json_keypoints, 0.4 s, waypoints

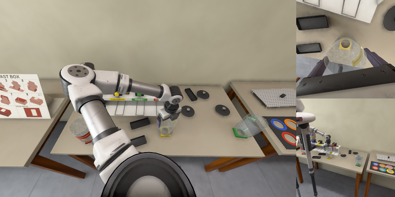R 587 -111 147, 0 0 -100, 46 -89 0, 110. Base. Head 1 49. Camera 248 1 732, 66 1 -75, 1 -100 0
{"arm": {"points": [587.6, -111.1, 267.2, 557.2, -53.4, 147.3, 616.9, -168.9, 147.1]}, "base": [0.0, 0.0, 0.000], "head": [0.009, 0.848]}

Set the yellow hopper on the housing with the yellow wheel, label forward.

{"arm": {"points": [587.7, -110.9, 267.1, 559.5, -57.3, 147.2, 615.0, -164.8, 147.1]}, "base": [0.1, 0.0, 0.000]}
